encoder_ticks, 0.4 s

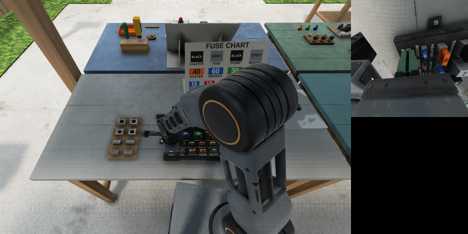R joints -43 22 129 0 28 -55, 313 235 58, 1 1 -100, 99 14 1, 4. Torso joints 535. Base. Head 8 54. Camera 11 176 703, 59 8 -81, 14 -99 0
1561,2303,3518,2048,2366,1421,4,535,0,0,2048,2139,2660

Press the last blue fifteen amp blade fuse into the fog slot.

1561,2338,3513,2047,2337,1421,0,533,0,0,2048,2137,2660
